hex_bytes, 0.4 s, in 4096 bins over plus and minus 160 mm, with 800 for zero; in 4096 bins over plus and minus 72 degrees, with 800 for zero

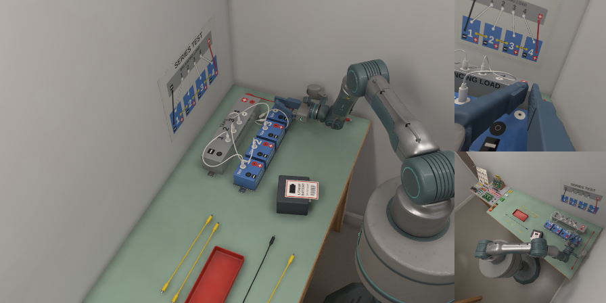R 110 1336 1441, -90 -1 43, 43 0 90, 6. Camera 1447, -5 75 66, 100 7 0

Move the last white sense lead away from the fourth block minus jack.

8E07EC7EE8007F1808E91
